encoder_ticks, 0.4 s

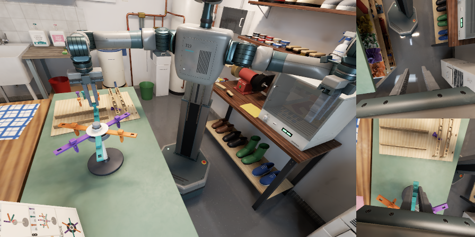R joints 81 60 -73 110 89 -100 3, 550 -365 1144, -2 0 -100, -71 70 1, 17. L joints 109 93 -81 119 -77 115 -106, 362 552 1273, -1 0 -100, -70 71 1, 44. Torso joints 862. Base. Camera 1033 218 1595, -76 -24 -60, -37 92 10
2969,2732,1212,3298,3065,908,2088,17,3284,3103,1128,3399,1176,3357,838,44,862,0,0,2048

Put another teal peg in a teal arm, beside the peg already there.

2940,2735,1195,3301,3038,944,2085,9,3283,3105,1127,3401,1174,3354,837,44,864,0,0,2048
